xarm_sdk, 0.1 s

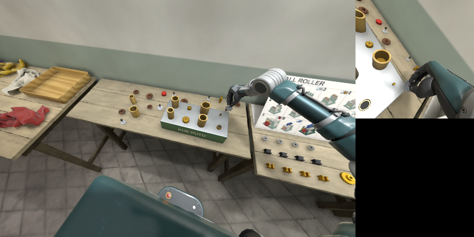R 605 -84 158, -6 -4 -100, 86 51 -7, 1, tips 16 38 124, 24 53 125, 6 55 125, -10 40 59, -21 39 53. Base. Camera 121 22 618, 53 21 -82, 36 -93 0
arm.set_servo_cartesian([604.8, -83.8, 158.1, -176.0, 0.1, 120.9])
arm.set_gripper_position(11)
arm.move_thumb(15.7, 37.9, 124.2)
arm.move_index(24.3, 53.3, 125.3)
arm.move_middle(5.6, 55.0, 125.4)
arm.move_ring(-9.7, 40.1, 58.5)
arm.move_little(-21.2, 39.5, 53.5)
base.move(0.0, 0.0, 0.0)

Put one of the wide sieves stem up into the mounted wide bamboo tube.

arm.set_servo_cartesian([588.7, -33.6, 184.6, -173.9, 0.1, 124.4])
arm.set_gripper_position(0)
arm.move_thumb(16.2, 47.3, 120.6)
arm.move_index(22.9, 48.3, 123.5)
arm.move_middle(5.5, 48.7, 122.5)
arm.move_ring(-9.8, 40.9, 56.9)
arm.move_little(-21.1, 40.2, 52.6)
